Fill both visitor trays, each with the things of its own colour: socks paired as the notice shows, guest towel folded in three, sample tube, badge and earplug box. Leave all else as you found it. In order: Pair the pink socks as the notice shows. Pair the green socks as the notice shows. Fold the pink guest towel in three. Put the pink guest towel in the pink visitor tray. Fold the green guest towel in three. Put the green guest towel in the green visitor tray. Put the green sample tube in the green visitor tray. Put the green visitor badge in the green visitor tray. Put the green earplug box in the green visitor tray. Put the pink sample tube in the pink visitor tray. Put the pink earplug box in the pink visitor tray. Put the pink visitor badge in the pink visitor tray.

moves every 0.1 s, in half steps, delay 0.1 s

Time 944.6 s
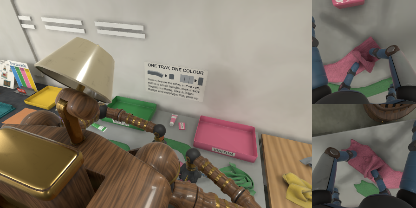C536 R546771405500600501474499596066t500458679i646500658m500544679r354500658e599690315 L502770451500600500403500523049t500534679i645500658m500466679r354500658e404686485

R499500492498500499500m500500501 L493500500
R500500493 L491500499
R500502493m500499501 L490500500
R500502490m500498500 L492498501
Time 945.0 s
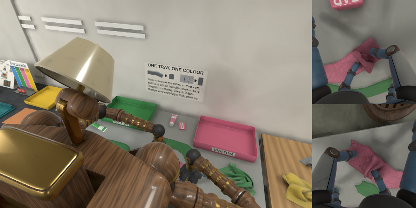C536 R547771403500600501474499596066t500458679i646500658m500545679r354500657e599690314 L501770451500600500403500524049t500534679i645500657m500466679r354500658e403687485

R500502490 L494500501
R501500491m500497500
R502500494
R500502493m500497500 Lm500501499
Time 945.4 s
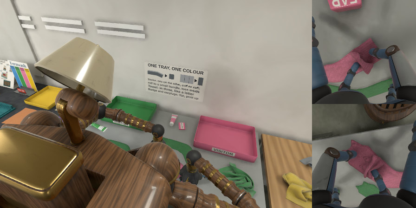C536 R547771402500600501474499596065t500458679i646500658m500543679r354500657e598689312 L500771451500600500403500524049t500534679i645500657m500466679r354500658e402687485

R500502493 L498500499
R500500493 Lm499501499
Rm499497500
Rm499497499 L497500500
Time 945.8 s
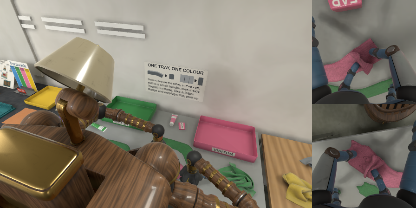C536 R547771401500600501474499596065t500458679i646500658m501543679r354500657e598689310 L500771451500600500403500524048t500534679i645500657m500466679r354500658e402687485

hold
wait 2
R500494497 L497494498m499501500
R500488497 L497486498
R498480499 L498478499
